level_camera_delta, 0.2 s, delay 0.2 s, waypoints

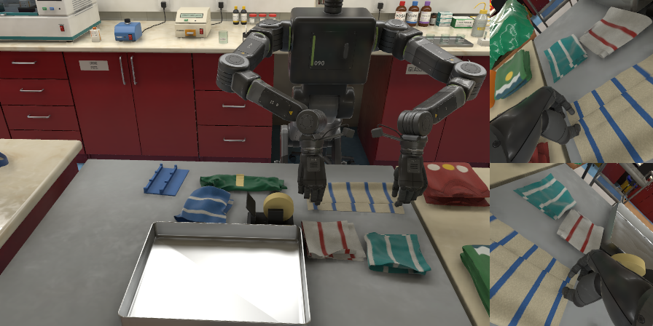R 204 694 985, 5 97 23, -3 23 -97, 10, tips 15 29 124, 15 64 125, 6 44 75, -10 41 66, -21 39 59. L 433 694 978, -5 97 24, 3 -23 97, 10, tips 15 -29 124, 16 -65 125, 7 -43 74, -10 -40 66, -21 -39 60. Base. Camera 1520, 0 51 86, 100 0 0

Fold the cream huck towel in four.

R500500484484500500503t500498500i500501500m500500500r500500500l500500500 L500500484484500501503t500501500i499498500m500500499r500500500l500500500 B500501500
